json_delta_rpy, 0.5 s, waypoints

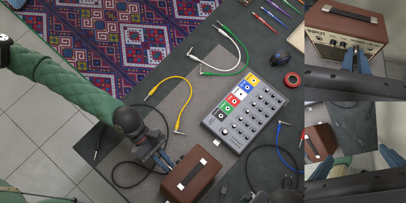R 572 -469 1102, 0 0 -100, 0 -100 0, 110. L 540 -178 896, 0 -87 -50, -100 0 0, 12. Camera 304 -315 2224, 26 23 -94, 69 -73 1

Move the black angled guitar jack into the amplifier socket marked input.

{"right": {"position": {"x": -0.4, "y": 1.3, "z": 0.8}, "rotation": {"roll": -0.1, "pitch": -0.1, "yaw": 0.0}}, "left": {"position": {"x": 2.4, "y": 44.9, "z": 1.7}, "rotation": {"roll": 0.3, "pitch": 0.4, "yaw": -0.1}, "grip": 0.00}}
